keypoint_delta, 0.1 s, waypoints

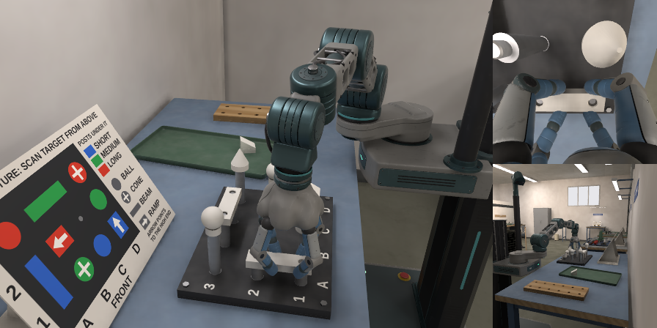R 71 502 581, -1 100 0, 56 0 -83, 45, tips 0 -32 157, 33 0 157, 0 32 157, -32 0 157. Base. Camera 571, 0 47 88, 100 0 0

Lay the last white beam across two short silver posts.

R500502500508501489492501512t500512496i484498494m498483493r519498492 B500500500
